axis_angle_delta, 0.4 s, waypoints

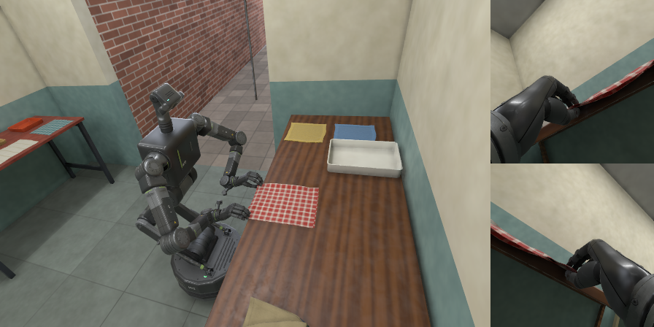R 415 -106 4, 94 5 -34, 34 0 94, 2, tips 16 38 123, 21 55 125, 4 55 125, -13 54 122, -28 56 110. L 416 121 4, 94 -6 -34, -34 0 -94, 4, tips 15 -36 124, 21 -55 126, 4 -56 125, -13 -56 122, -28 -58 109. Base. Camera 819 -955 986, -33 75 -58, 94 31 -13

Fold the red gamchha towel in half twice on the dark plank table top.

right position: 0.0 0.0 0.0; gripper: 0.0; thumb: 0.4 3.0 -1.6; index: -0.1 -1.7 -0.8; middle: 0.1 -1.0 -0.5; ring: 0.0 -0.4 0.0; little: 0.0 -0.4 0.0
left position: -0.1 0.0 -0.1; gripper: 0.0; thumb: 0.4 -3.2 -1.7; index: -0.1 2.0 -0.9; middle: 0.0 1.1 -0.5; ring: 0.0 0.7 0.0; little: 0.0 0.7 0.0
